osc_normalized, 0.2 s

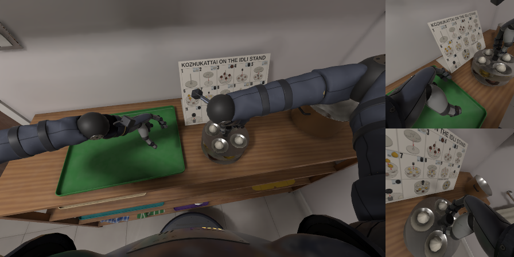R 452 -157 164, 0 0 -100, 67 -75 0, 30, tips 16 24 125, 24 68 126, 6 68 126, -10 42 56, -22 42 51. L 442 104 151, -15 -48 -86, -95 31 0, 76, tips 15 -1 124, 24 -92 125, 6 -92 125, -10 -40 66, -21 -39 60. Base. Head -3 55. Camera 123 -4 641, 57 -3 -82, -6 -100 0

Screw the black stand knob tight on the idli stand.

[-0.003, 0.000, 0.002, -0.001, 0.002, 0.604, 0.27, -0.004, -0.019, 0.001, -0.002, 0.020, 0.001, 0.000, 0.023, 0.001, 0.000, 0.000, 0.000, 0.000, 0.000, 0.000, 0.000, 0.000, 0.000, 0.000, 0.000, 0.000, -0.59, 0.000, 0.000, 0.000, 0.000, 0.000, 0.000, 0.000, 0.000, 0.000, 0.000, 0.000, 0.000, 0.000, 0.000, 0.000, 0.000, 0.000, 0.000, 0.000, 0.000]
